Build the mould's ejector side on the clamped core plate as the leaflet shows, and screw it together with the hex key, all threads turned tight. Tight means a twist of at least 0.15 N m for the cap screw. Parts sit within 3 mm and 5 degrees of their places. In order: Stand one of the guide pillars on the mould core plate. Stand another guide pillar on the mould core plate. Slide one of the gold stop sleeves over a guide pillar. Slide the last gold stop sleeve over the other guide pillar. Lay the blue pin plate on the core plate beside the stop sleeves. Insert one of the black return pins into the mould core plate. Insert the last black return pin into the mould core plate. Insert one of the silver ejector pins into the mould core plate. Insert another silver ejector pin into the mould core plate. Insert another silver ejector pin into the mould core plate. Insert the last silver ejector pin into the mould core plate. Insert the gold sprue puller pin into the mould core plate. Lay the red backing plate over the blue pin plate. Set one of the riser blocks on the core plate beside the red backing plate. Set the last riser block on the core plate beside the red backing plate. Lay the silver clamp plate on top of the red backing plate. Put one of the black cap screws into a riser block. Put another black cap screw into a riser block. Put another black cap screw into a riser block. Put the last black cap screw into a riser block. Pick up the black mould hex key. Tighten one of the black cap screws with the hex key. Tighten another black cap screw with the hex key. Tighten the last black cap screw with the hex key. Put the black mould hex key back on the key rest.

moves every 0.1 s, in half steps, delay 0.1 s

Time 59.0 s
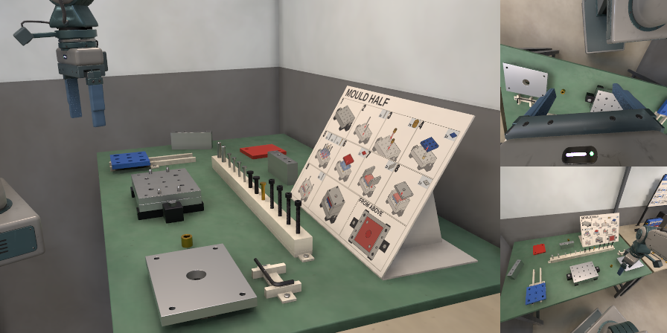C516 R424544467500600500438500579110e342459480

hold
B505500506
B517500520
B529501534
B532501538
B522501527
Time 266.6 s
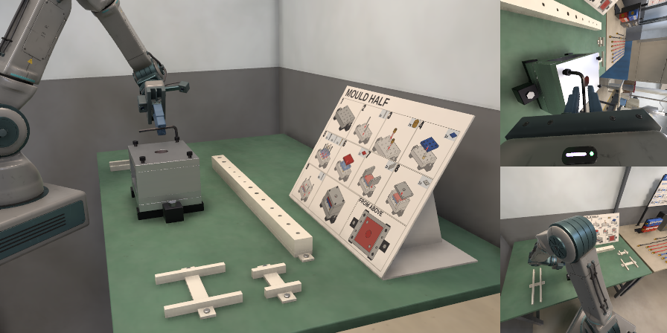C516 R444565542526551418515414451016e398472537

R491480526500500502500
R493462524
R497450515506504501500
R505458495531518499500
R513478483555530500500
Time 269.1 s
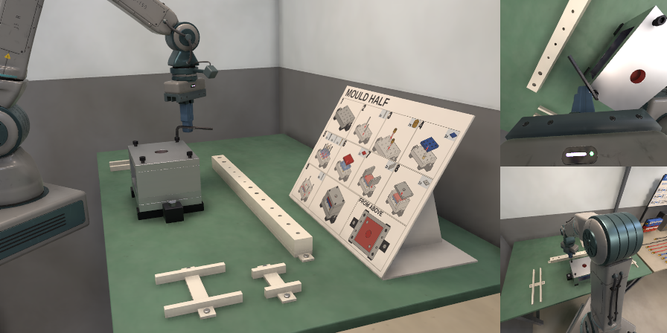C516 R460568548499600500448500415000e392465517

R466500446500514500500
R447500464500514500500
R439500495500514500500
R442500523500514500500
R457500546500514500500
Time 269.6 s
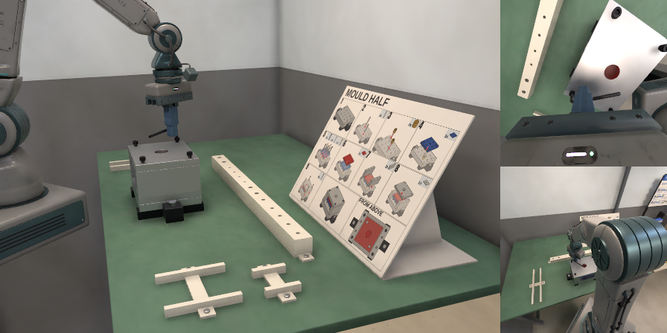C516 R449568540500600500437500422000e382462513

R480500560500514500500
R511500561500514502500
R538502551500514502500
R557502528500514500500
R562502503500514500500
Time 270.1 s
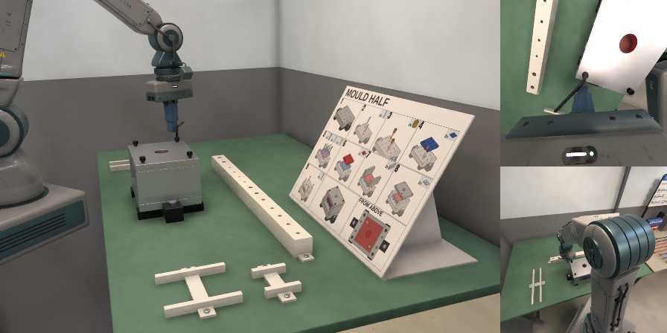C516 R450568553500600500428500431000e385462516

R555500472500514500500
R540500448500514500500
R511500436500516498500
R482500438500516500500
R458500456500514500500
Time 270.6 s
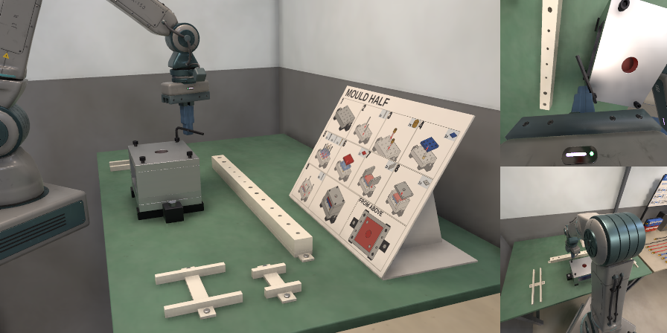C516 R459569543500600500419500441000e391464516

R445500475500512500500
R461500488500508500500
R483498496
hold
hold
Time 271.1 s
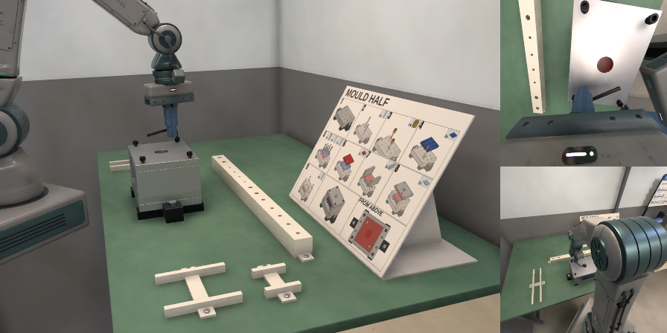C516 R451569538500600500415500448000e382462513

R478500519500506500500
R461500537500512500500
R467500556500514500500
R493500563500514500500
R525502558500514500500
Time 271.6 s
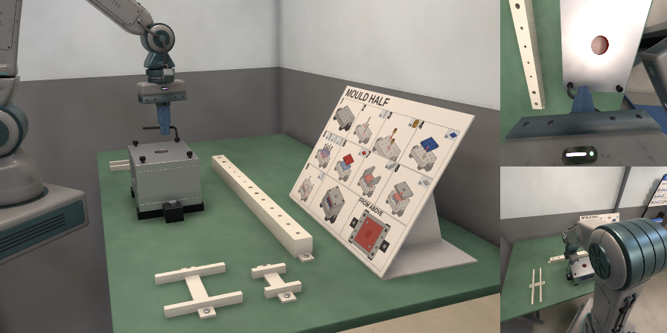C516 R445569546500600500411500454000e380461514

R546502543500514500500
R559502516500514500500e553516509
R563502488500514500500
R550500458500514500500
R526500443502514500500
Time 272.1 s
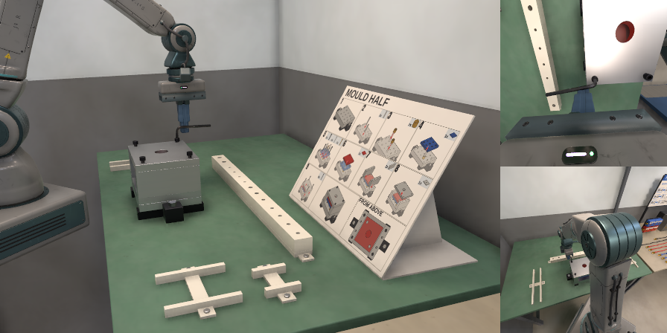C516 R458569551500600500406500466000e391464517

R497500439502516500500
R473500442500516500500
R451500464498514500500
R438498489500514498500
R441498519500514500500
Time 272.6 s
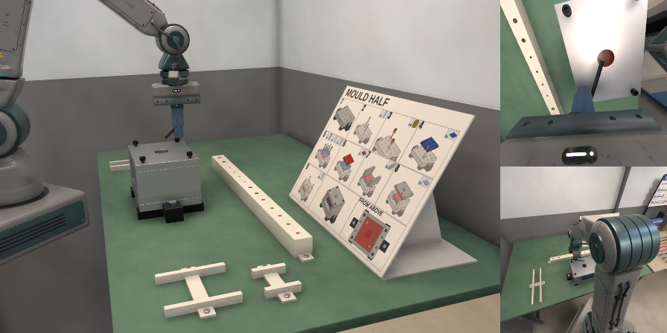C516 R453569539500600500402500479000e386463514

R452500541500514500500
R480502560498514500500
R505502562500514500500
R534500552500514502500
R552500534500514502500
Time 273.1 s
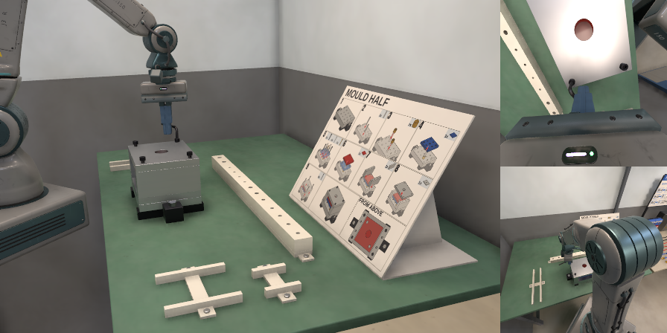C516 R447569551501600500400501492000e382462515

R562502505500514500500
R561502478500514500500
R541500452502514500500
R517500437502514500500
R484500438500516498500
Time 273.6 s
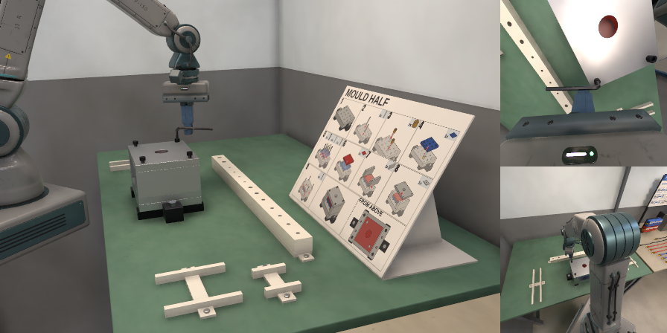C516 R460569547500600500400499504000e392465517

R462498449500516498500
R443500476500514500500
R436500500500514500500
R445500530498514500500
R462500551498514500500
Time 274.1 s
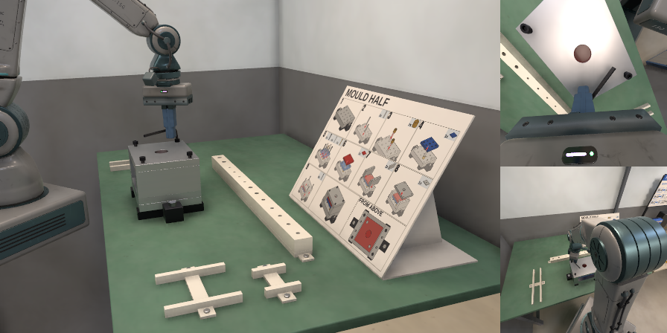C516 R448569540501600500402501518000e382462513

R491500561500514502500
R515502560500514502500
R532500544500512502500
R533498528500508500500
R519484510
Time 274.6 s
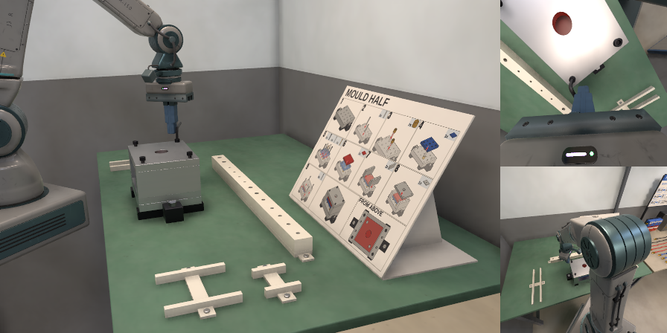C516 R450569553500600500404500529000e385463517

R502470502
R497464495
R501466487
R512474479
R516482472500502500528
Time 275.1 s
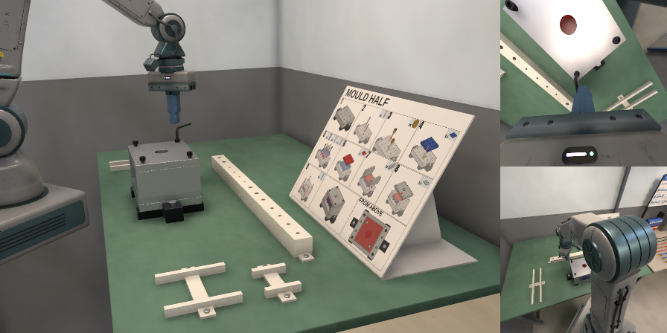C516 R451562552500600500405500530000e383462517

R513494475
R507504486500500500500
R503506495
R500504498
hold
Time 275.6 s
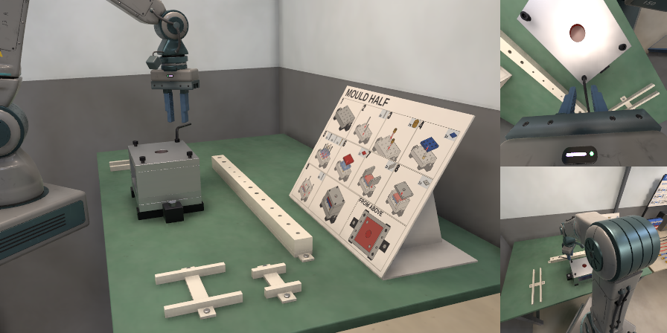C516 R453561548500600500405500531028e383462516

hold
hold
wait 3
R498516502500494500500
R498534502500488500500
R498542502500490500500
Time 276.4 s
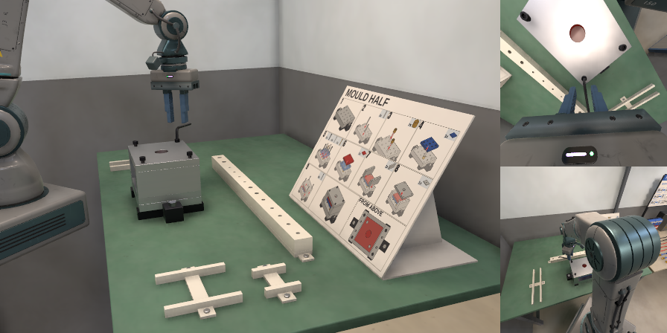C516 R453562548500600500404500529028e383462516

R498536500
R498522500500498500500
R500506500500500500472
hold
R500498500500500500500
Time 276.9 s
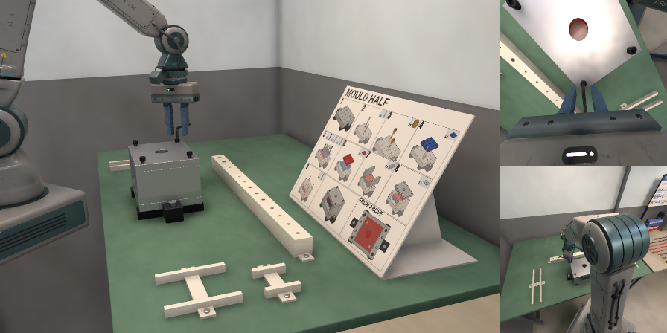C516 R453570548500600500403500525024e387463517

hold
R500500500500502500500
R502500500500518500500
R502500500500536500500
R504500499500560500500
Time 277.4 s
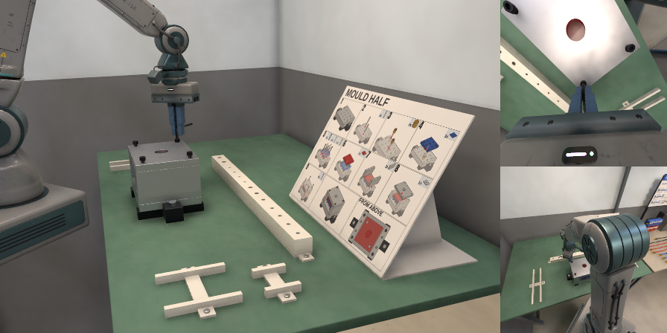C516 R453570548500600500405500533005e387463517

R503500497500578500500
R505500495500588500500
R503500495500592500500
R503500493500594500500
R501500494500594500500
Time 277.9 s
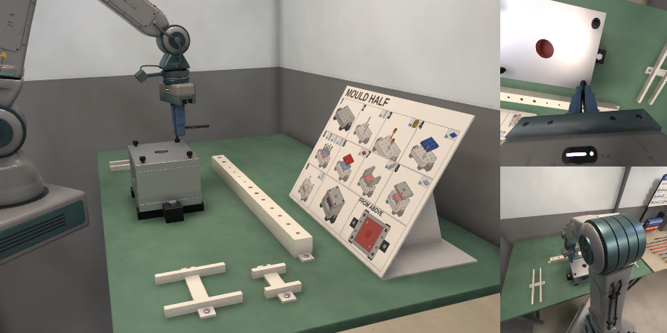C516 R454570547500600500451500587005e387463518

R501500494500594500500
R499500494500594502500
R499500494500592502500
R497500495500588502500
R497500497500572502500
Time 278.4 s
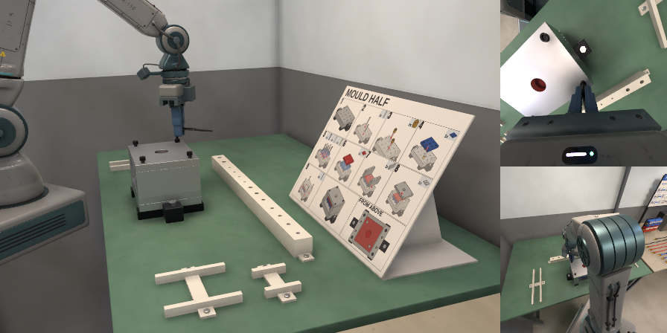C516 R454570546500600500529500596007e386463519

R499500496502552502500
R499500496502530500500
hold
hold
hold
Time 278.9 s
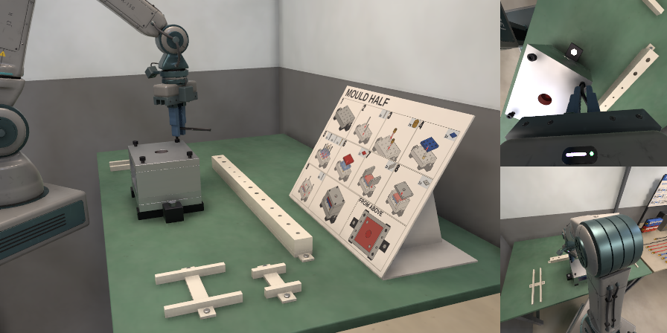C516 R454570546500600499556500583010e385463520

R501502496502484502500
R502502498500464502500
R504502499500450500500
R504500499502450498500
R506490499502466498500
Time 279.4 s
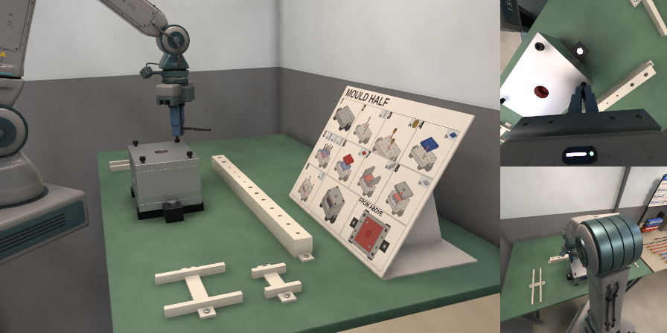C516 R453570546499600499536501593007e386463520

R503480497
R500466482502510500500
R492460463504530501500
R481466432505556503500
R474478409507578505500
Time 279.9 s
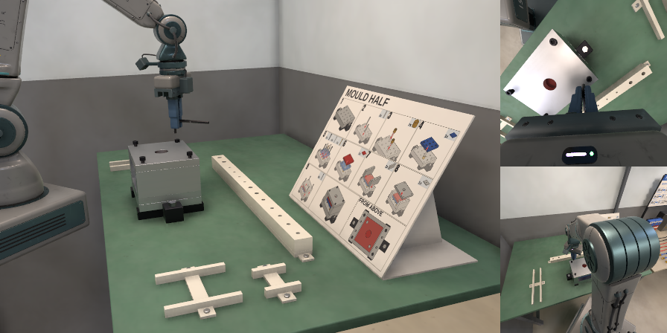C516 R453563541499600502536499593005e382462517

R471490398507590505500
R471496394507594505500
R469498394507594505500
R471498394507592505500
R473498395507590505500
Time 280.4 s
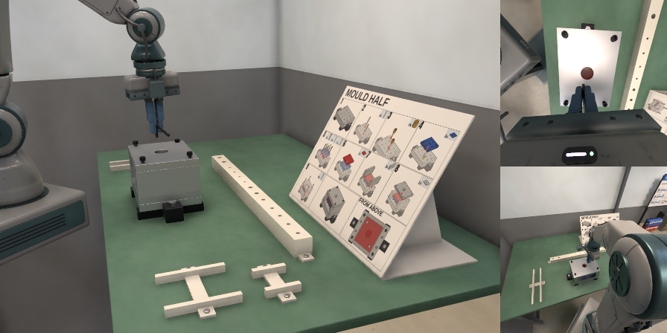C516 R445561515500600510593496538005e370459507

R475504405507584505500
R480514429505562503500
R488520455502538502500
R495514479500518502500
hold
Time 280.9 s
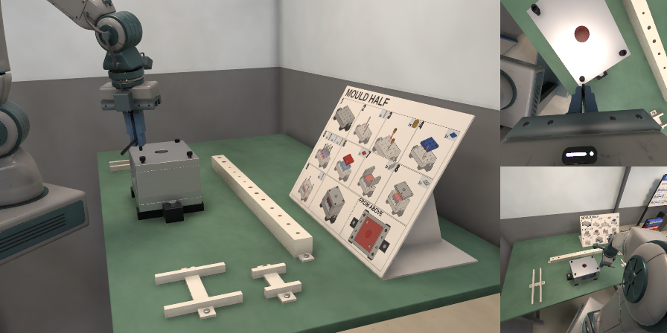C516 R440564496504599514598499482005e365459504

R500500500
hold
hold
hold
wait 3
R500508510498488500500
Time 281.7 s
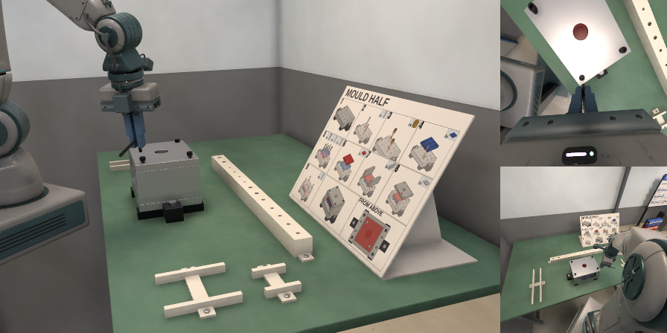C516 R440564496503599514598499482005e365459504

R500516518498478500500
R500518518500478500500
R500514510500486500500
R500510502
R500506500
